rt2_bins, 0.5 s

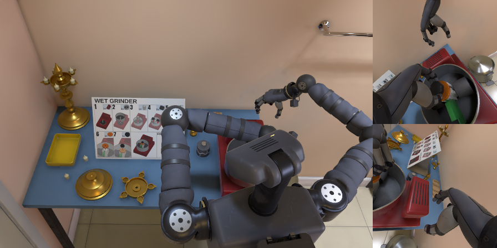R 569 -250 232, 0 1 -100, 56 83 0, 66, tips 15 6 124, 24 87 126, 7 88 125, -10 40 66, -21 39 59. L 401 -134 228, 0 0 -100, -99 11 0, 32, tips 15 -23 124, 24 -69 125, 6 -70 125, -10 -40 63, -21 -39 57. Base. Camera -335 303 1254, 65 -14 -75, -18 -98 3

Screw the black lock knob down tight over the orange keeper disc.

0 128 128 128 128 128 128 77 128 128 128 128 128 128 128 128 128 128 128 128 128 128 128 128 129 128 128 128 85 211 128 128 128 128 130 128 128 130 127 128 127 124 128 127 125 128 128 128
